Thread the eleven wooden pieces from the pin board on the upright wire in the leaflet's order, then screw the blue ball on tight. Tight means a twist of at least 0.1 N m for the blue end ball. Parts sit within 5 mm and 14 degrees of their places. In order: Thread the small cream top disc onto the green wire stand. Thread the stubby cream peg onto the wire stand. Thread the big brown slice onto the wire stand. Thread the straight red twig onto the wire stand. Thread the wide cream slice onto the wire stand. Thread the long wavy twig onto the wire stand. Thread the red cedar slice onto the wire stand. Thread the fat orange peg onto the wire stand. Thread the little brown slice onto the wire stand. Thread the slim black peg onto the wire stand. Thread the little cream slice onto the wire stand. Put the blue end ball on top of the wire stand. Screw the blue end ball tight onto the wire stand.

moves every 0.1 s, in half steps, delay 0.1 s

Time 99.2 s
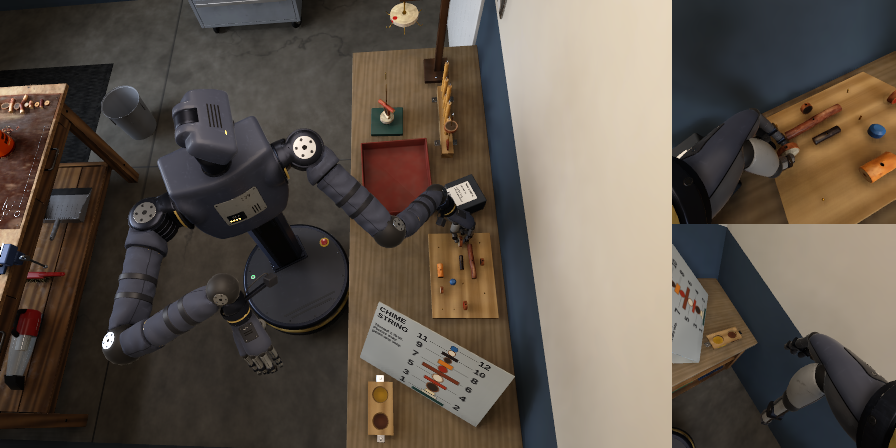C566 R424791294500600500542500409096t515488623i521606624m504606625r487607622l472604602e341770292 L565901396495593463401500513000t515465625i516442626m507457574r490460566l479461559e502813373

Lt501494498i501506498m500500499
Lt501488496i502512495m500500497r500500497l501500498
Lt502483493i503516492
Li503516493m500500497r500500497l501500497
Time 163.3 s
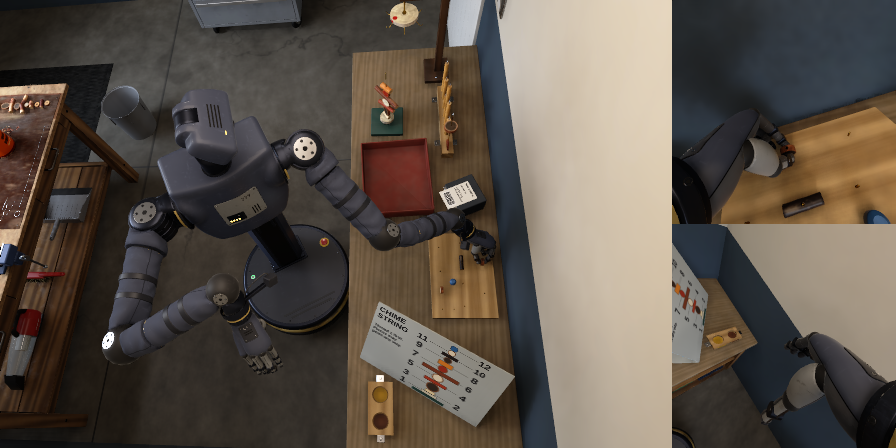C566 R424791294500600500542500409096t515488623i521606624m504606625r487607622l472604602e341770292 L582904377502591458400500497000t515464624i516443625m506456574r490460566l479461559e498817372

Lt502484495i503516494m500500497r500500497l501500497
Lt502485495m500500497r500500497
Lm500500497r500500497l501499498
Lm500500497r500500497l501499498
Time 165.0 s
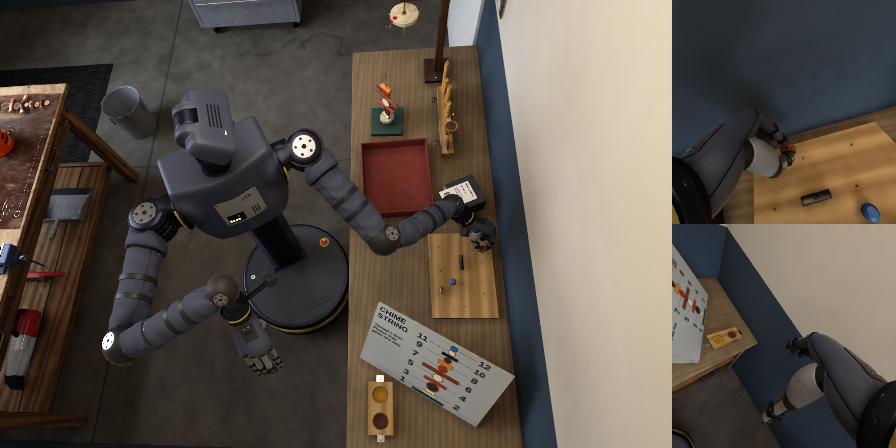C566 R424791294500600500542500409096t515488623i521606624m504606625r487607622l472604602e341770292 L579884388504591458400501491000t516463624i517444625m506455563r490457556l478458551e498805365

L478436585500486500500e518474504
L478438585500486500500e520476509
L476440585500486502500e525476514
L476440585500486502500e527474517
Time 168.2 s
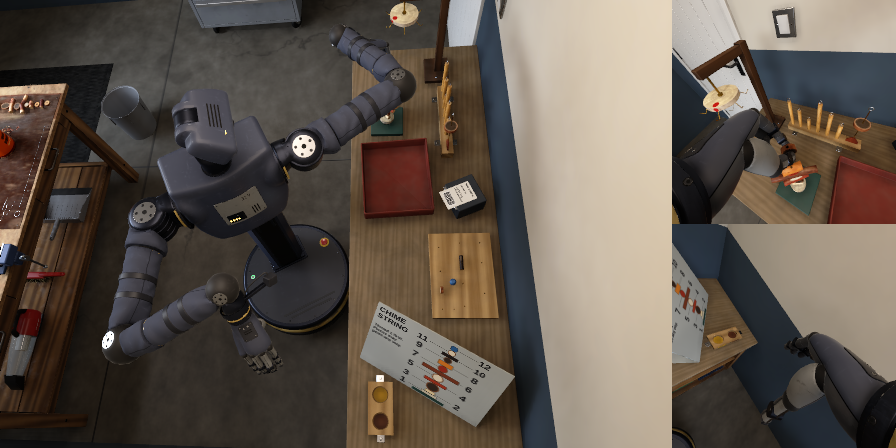C566 R423791294500600500542500409096t515488623i521606624m504606625r487607622l472604602e341770292 L506828533529590469427500431000t517463624i517444625m506455563r490457556l478458551e513773470

L500500498
hold
hold
L500504500
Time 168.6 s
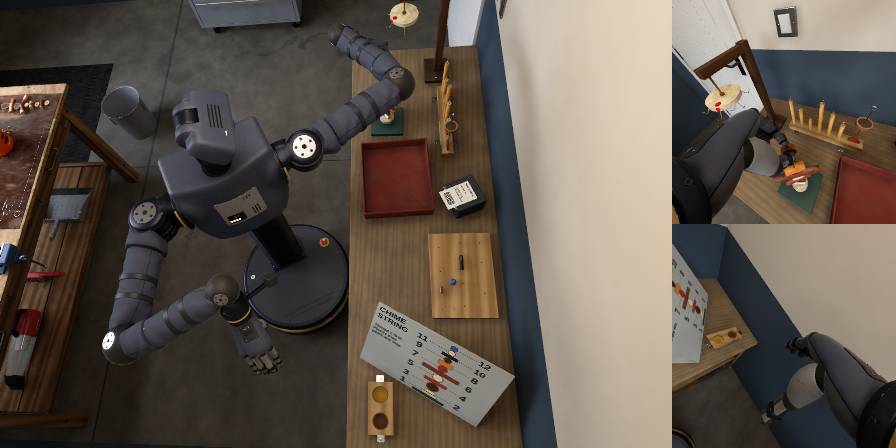C566 R424791294500600500542500409096t515488623i521606624m504606625r487607622l472604602e341770292 L506829533529591469427500431000t517463624i517444625m506455563r490457556l478458551e514773469

L500510500
L500514500
L500512500
L500510500
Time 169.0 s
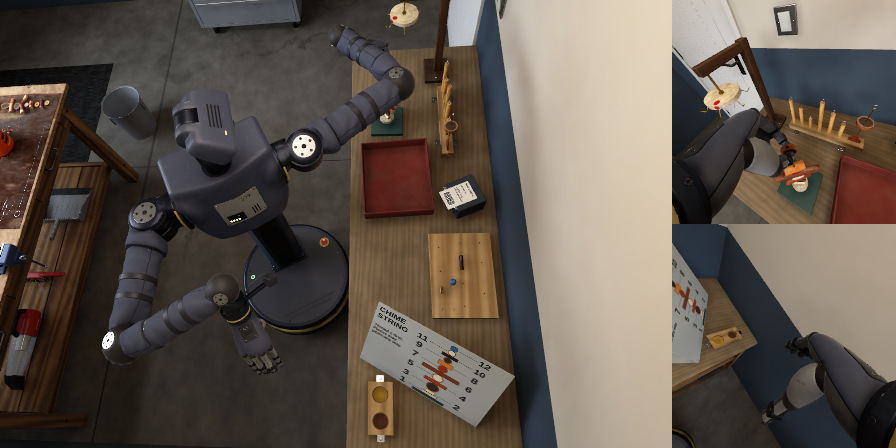C566 R424791294500600500542500409096t515488623i521606624m504606625r487607622l472604602e341770292 L506831533529591469427500431000t517463624i517444625m506455563r490457556l478458551e513774470

L500510500
hold
L500502500
hold
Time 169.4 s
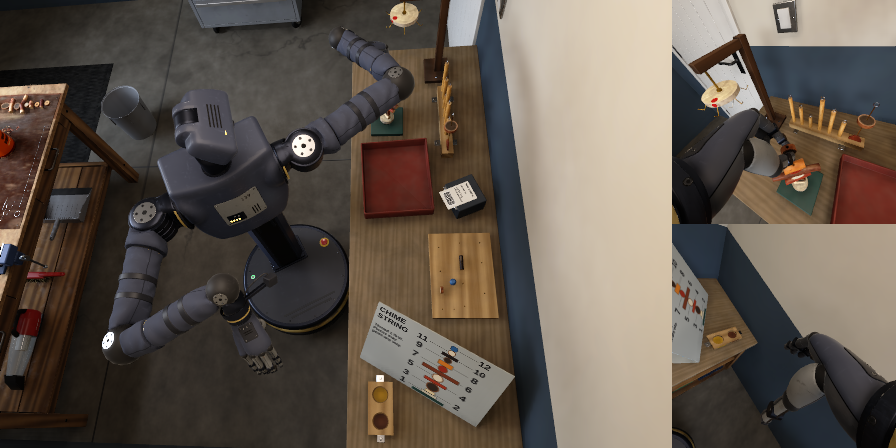C566 R424791294500600500542500409096t515488623i521606624m504606625r487607622l472604602e341770292 L506832533529590469427500431000t517463624i517444625m506455563r490457556l478458551e513774470

hold
L500512500
L500524500
L500534500
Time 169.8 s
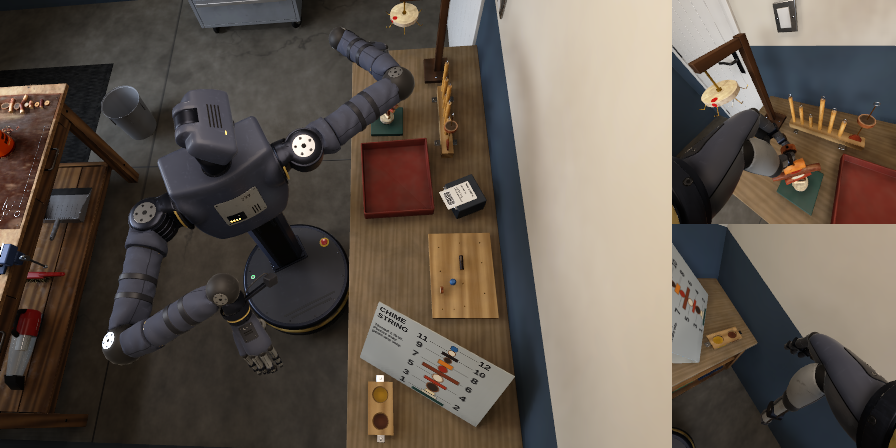C566 R424791294500600500542500409096t515488623i521606624m504606625r487607622l472604602e341770292 L506834533529590469427500431000t517464624i517444625m506455563r490457556l478458551e513774470

L500542500
L500548500
L500550500
L500540500
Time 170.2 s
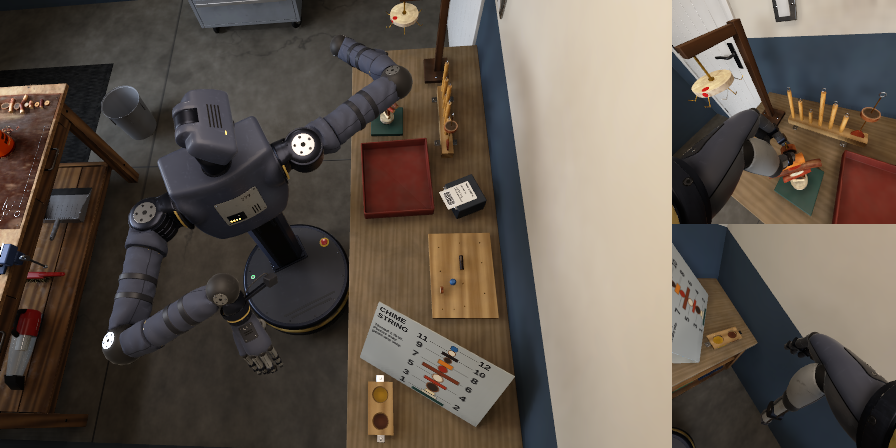C566 R424791294500600500542500409096t515488623i521606624m504606625r487607622l472604602e341770292 L506844533529590469427500431000t517464624i517444625m506455563r490457556l478458551e511775473

L500528500t501488496i501511496
L500514498t500496499i500504499
L500504500t500501500i500499500
Lt500502500i500498500
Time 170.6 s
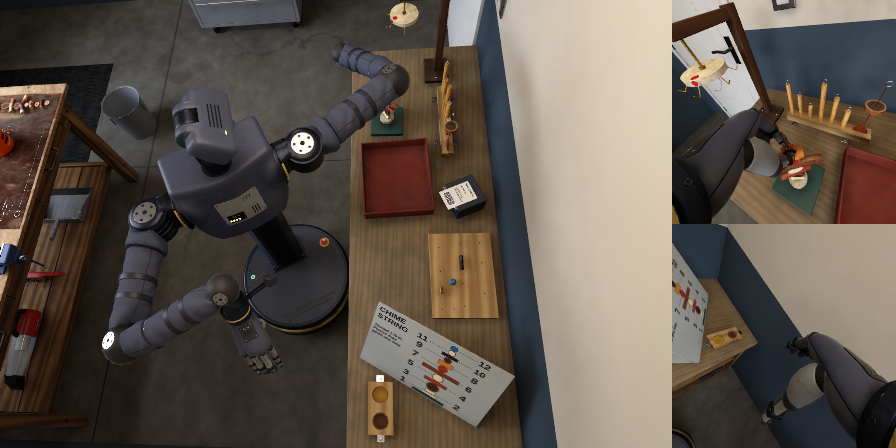C566 R424791294500600500542500409096t515488623i521606624m504606625r487607622l472604602e341770292 L506849533530590469427500431000t517464624i517443626m506455563r490457556l478458551e510775474

Lt500503500i500497500
Lt500504500i500496500
Lt500505500i499495500m500502503r500502504l501502503
Lt499504500i498496500m500501507r500501503l500501503
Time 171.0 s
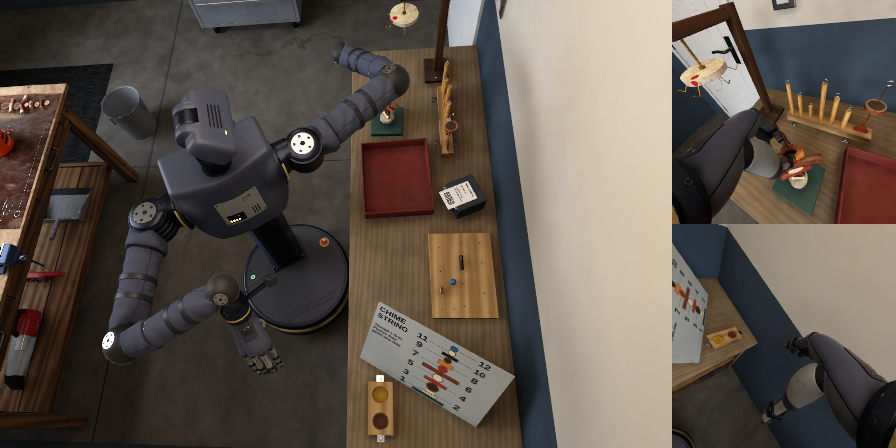C566 R424791294500600500542500409096t515488623i521606624m504606625r487607622l472604602e341770292 L506849533529591469427500431006t516468624i517439625m506455563r490457556l478458551e510775474

Lt499502500i498497500m500502507r500502506l500501504
Lm500500503r500500504
Lm500500502r500500504
Lm500500502r500500502l500500502
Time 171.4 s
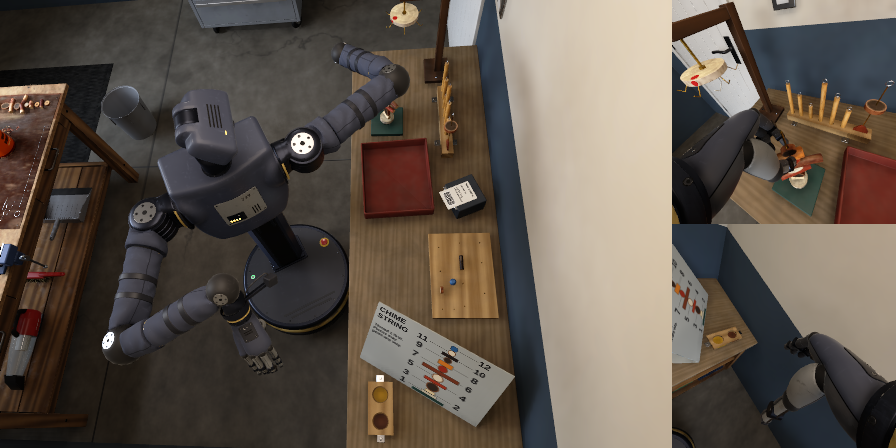C566 R424791294500600500542500409096t515488623i521606624m504606625r487607622l472604602e341770292 L506849533529591469427500431010t516471624i515435626m506457570r490459562l478460556e510775474

Lr500500502
Lm500500502r500500502
Ll501500501
L498498501t500503500i500497500m500499502r500501501
L487492511r500501501
L473486527l500501501
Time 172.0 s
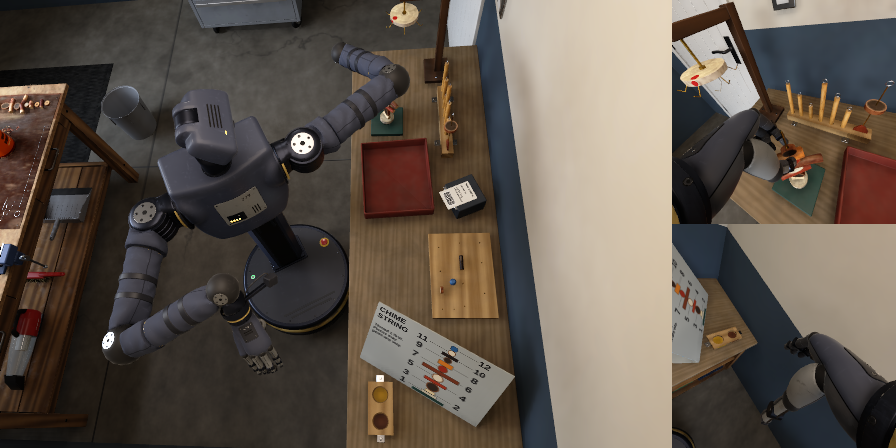C566 R424791294500600500542500409096t515488623i521606624m504606625r487607622l472604602e341770292 L505849534529591469427500431012t515473624i515433626m507457573r490459566l479460558e509775475

L454486549
L434490560
L420490532l501500501
L417488493
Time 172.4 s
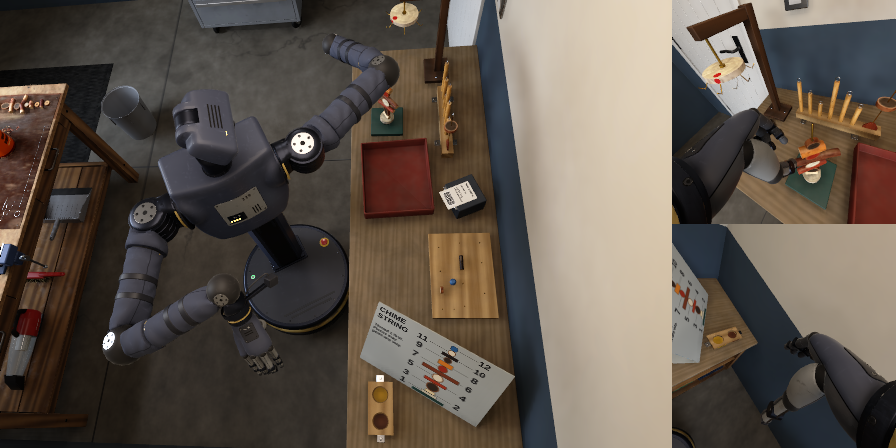C566 R424791294500600500542500409096t515488623i521606624m504606625r487607622l472604602e341770292 L494846544529590469427500431015t515474624i515432626m507457574r490460566l478461559e499773486

L425486451
L440486422
L480496411500506500500
L521510410500510500500e547506458
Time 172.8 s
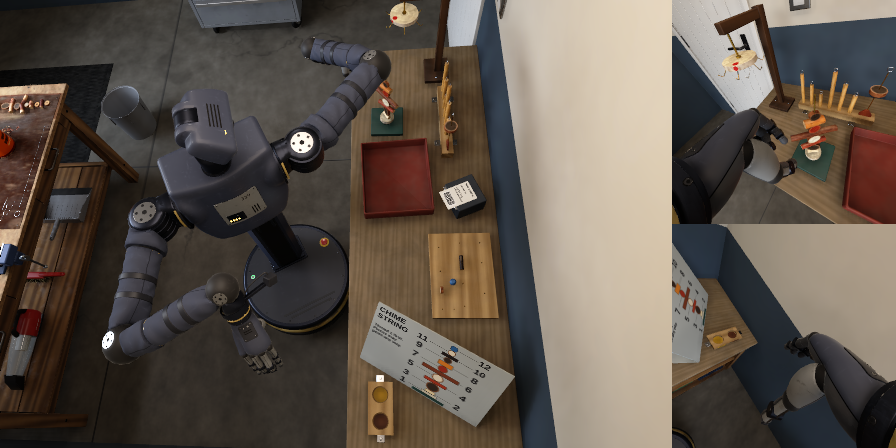C566 R424791294500600500542500409096t515488623i521606624m504606625r487607622l472604602e341770292 L479843532530591470427501431015t515474624i515432626m507457574r490460566l479461560e500773484

L555520416498512501500e559508442
L572524422498512501500
L578522424498512500500
L576518423500512500500
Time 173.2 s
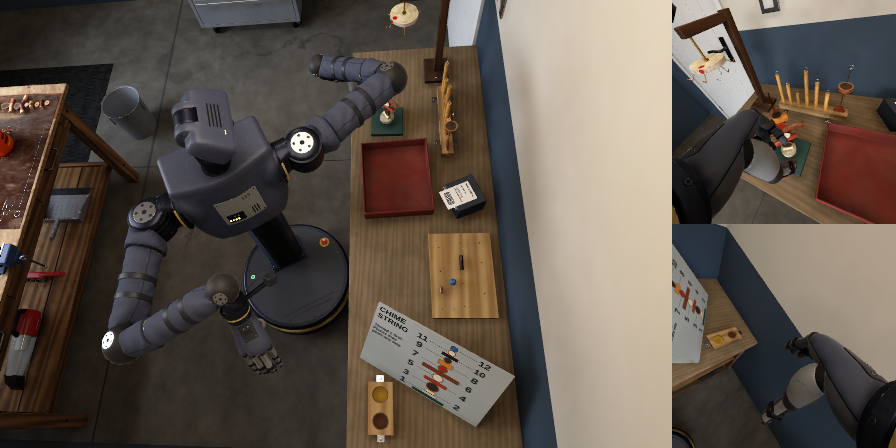C566 R424791294500600500542500409096t515488623i521606624m504606625r487607622l472604602e341770292 L491848514526591467422500438015t515474624i515432626m507457574r490460566l479461560e514776469

L572516421500512500500
L571512418498512500500
L571508418498514500500
L569504418500514500500
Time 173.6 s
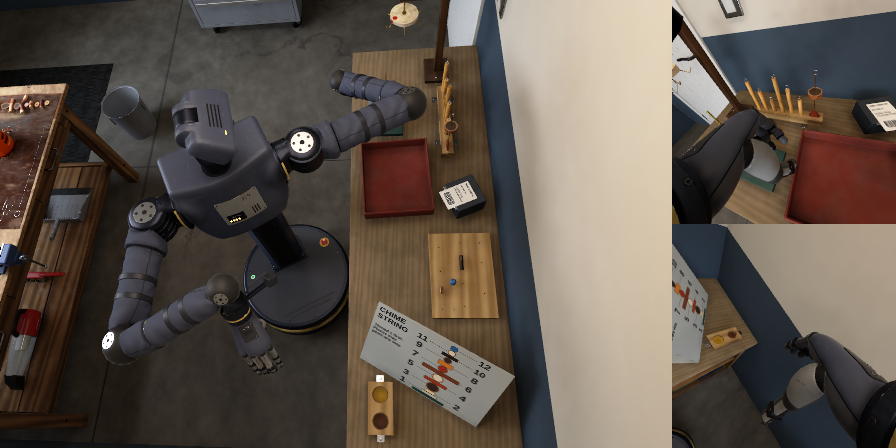C566 R424791294500600500542500409096t515488623i521606624m504606625r487607622l472604602e341770292 L507851496523591465416500445015t515474624i515432626m507457574r490460566l479461560e524780447

L567502415500512500500
L567500415500512500500
L565500415500512500500
L565500415499512498500
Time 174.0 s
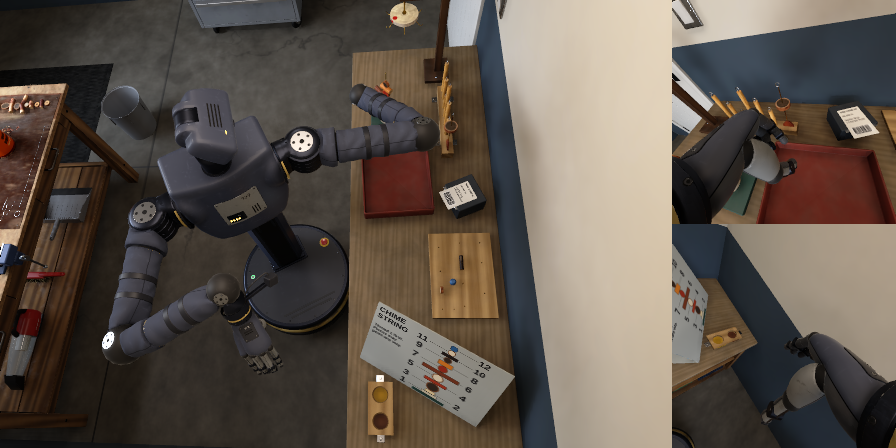C566 R424791294500600500542500409096t515488623i521606624m504606625r487607622l472604602e341770292 L523851477519591463411500454015t515474624i515432626m507457574r490460566l479461560e528781422

L565500415499510498500e494478404
L565500417500510500500
L565498415500512500500
L565500415500512500500
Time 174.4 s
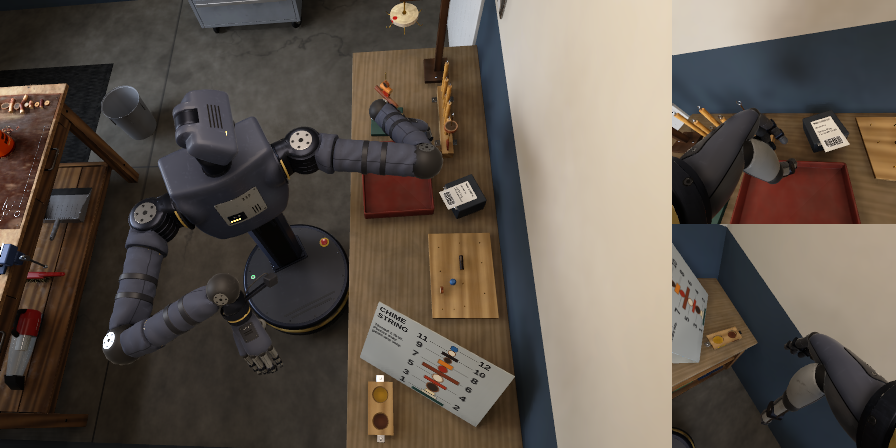C566 R424791294500600500542500409096t515488623i521606624m504606625r487607622l472604602e341770292 L537851458516591461408500462015t515474624i515432626m507457574r490460566l479461560e526776400

L565504415500512500500
L562506412500512500500e467494422
L556514411500512500500
L548524409500512500500
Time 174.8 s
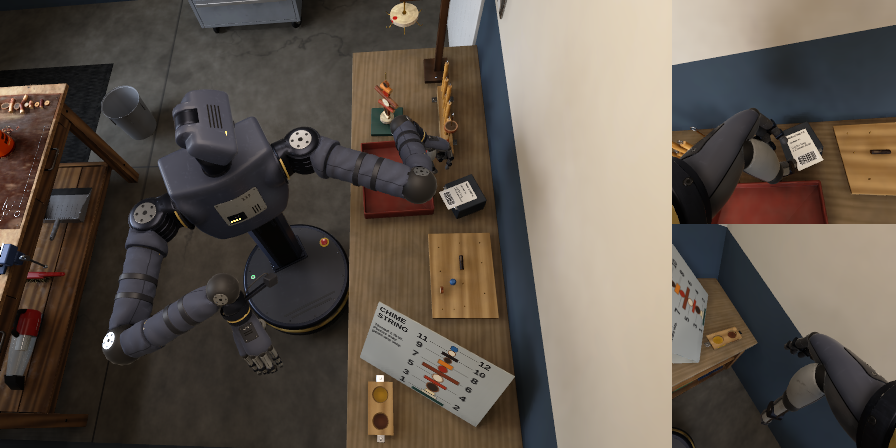C566 R424791294500600500542500409096t515488623i521606624m504606625r487607622l472604602e341770292 L551852438512591460404499471015t515474624i515432626m507457574r490460566l479461560e519774383

L541534407500512498500
L532542407500512498500
L523552411500512500500e474514461
Re498500500 L517558412500512500500e477518468
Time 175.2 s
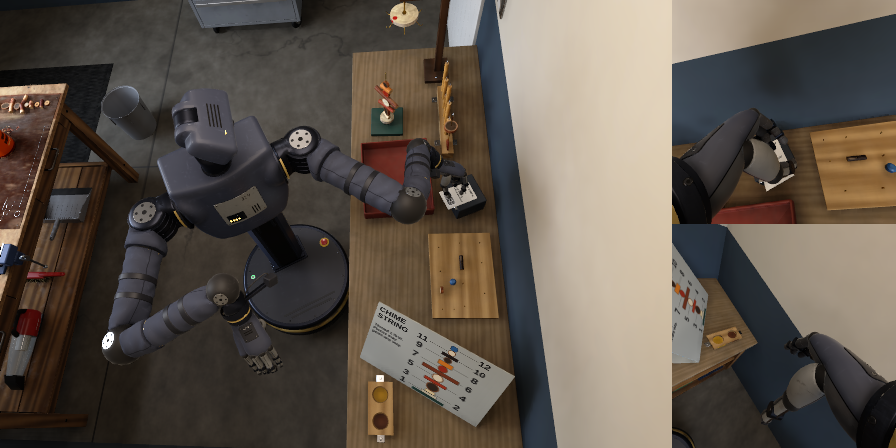C566 R424791294500600500542500409096t515488623i521606624m504606625r487607622l472604602e341770292 L559861417508591458402500480015t515474624i515432626m507457574r490460566l479461560e512776372

L513560413500512500500e474524469
L510562414500512500500e474532471
L510562414500512498500
L510560416500512498500e457556463
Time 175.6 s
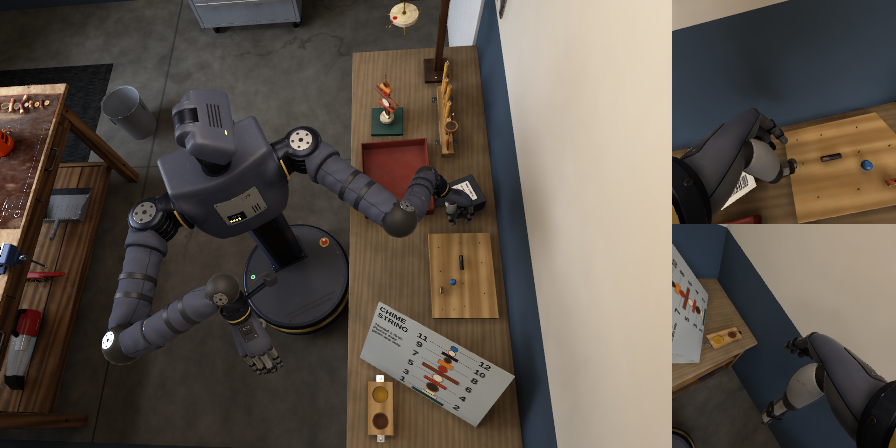C566 R424791294500600500542500409096t515488623i521606624m504606625r487607622l472604602e341770292 L562875398504591458401500490015t515474624i515432626m507457574r490460566l479461560e506783365

L508558430500510500500e453568466
L504556448500508500500e469556484
L503542470
L501530486
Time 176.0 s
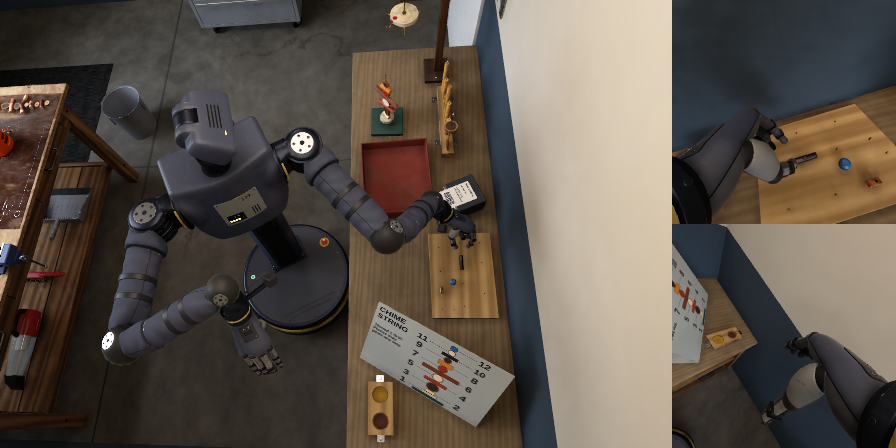C566 R424791293500600500542500409096t515488623i521606624m504606625r487607622l472604602e341770292 L563888383501591458400500497015t515474624i515432626m507457574r490460566l479461560e499795361

L501518496
L500510500
L500504500
hold
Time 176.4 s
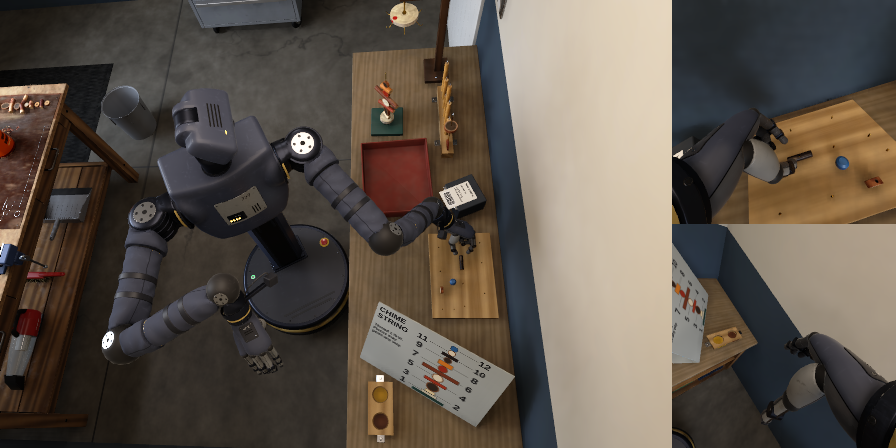C566 R424791294500600500542500409096t515488623i521606624m504606625r487607622l472604602e341770292 L564891382501591458400500497015t515474624i515432626m507457574r490460566l479461560e499797362

L500500500
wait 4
L498498500
hold
hold
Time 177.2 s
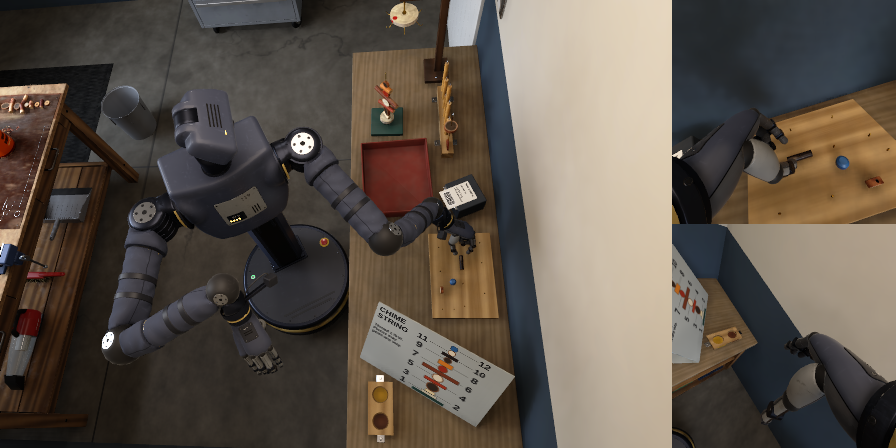C566 R424791294500600500542500409096t515488623i521606624m504606625r487607622l472604602e341770292 L563891382501591458400500497015t515474624i515432626m507457574r490460566l479461560e499797362

hold
L502514492
L506528485
L506536483
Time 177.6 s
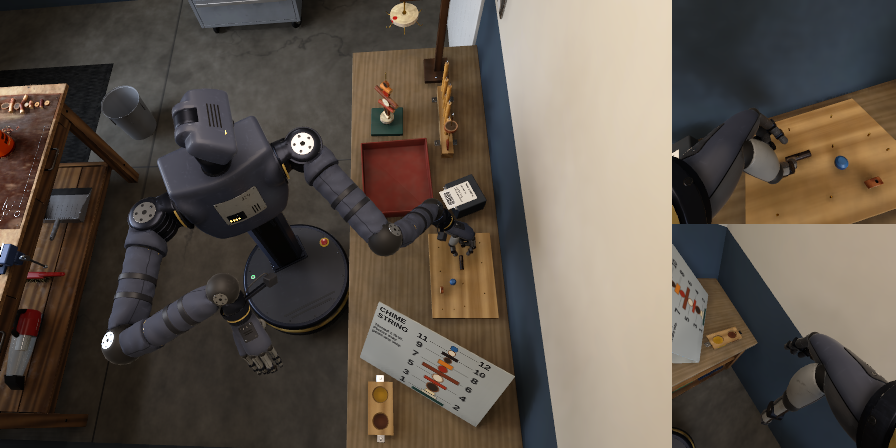C566 R424791294500600500542500409096t515488623i521606624m504606625r487607622l472604602e341770292 L564894381501591458400500497015t515474624i515432626m507457574r490460566l479461560e498799362

L506538483
L505534487e483540502
L501530494e481536502
L499526498
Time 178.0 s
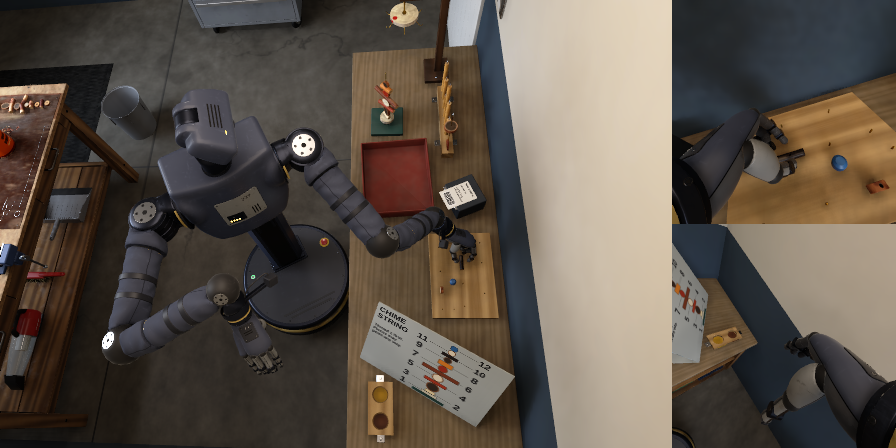C566 R424791294500600500542500409096t515488623i521606624m504606625r487607622l472604602e341770292 L565902378501591458400500497015t515474624i515432626m507457574r490460566l479461560e495807363

L498522500
L500514502
hold
Lt499495500i500505500
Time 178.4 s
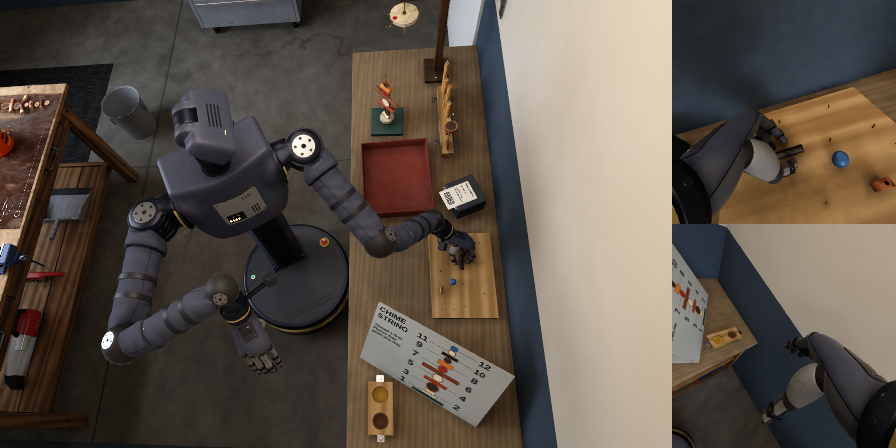C566 R423791294500600500542500409096t515488623i521606624m504606625r487607622l472604602e341770292 L565905378501590457400500497015t516474624i516432626m507457574r490460566l479461560e495809364

hold
Li500506500
Lt499495500i500507500
Li500507500
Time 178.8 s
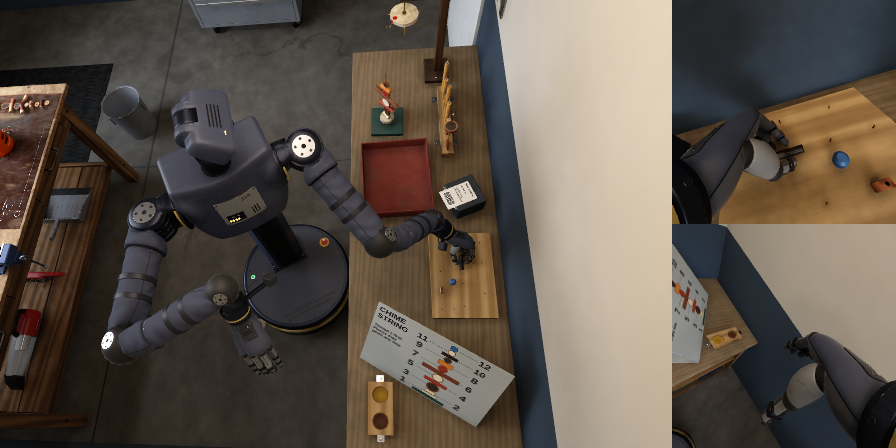C566 R423791294500600500542500409096t515488623i521606624m504606625r487607622l472604602e341770292 L565905378502590457400500497008t516470624i516437626m507457574r490460566l479461560e495809364

Lt499496500i500508499
Lt499500500i501509499
Lt499499499i501505499
Lt499494498i501507497r500500499l500500499
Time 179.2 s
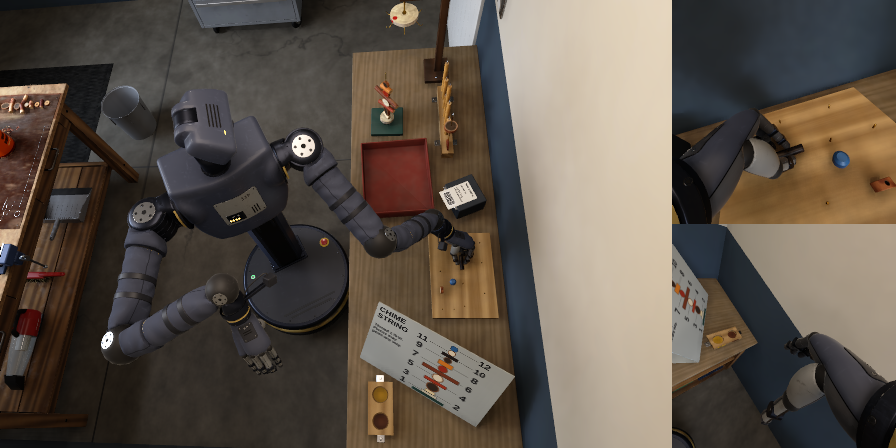C566 R423791294500600500542500409096t515488623i521606624m504606625r487607622l472604602e341770292 L565905378502590457400500497004t516469625i516443626m507457574r490460566l479461560e495809364

Lt500489497i502510496m500500497r500500497l500500497
Lt500487497i502511496
Lm500500497r500500497l501500497
Lm500500497r500500497
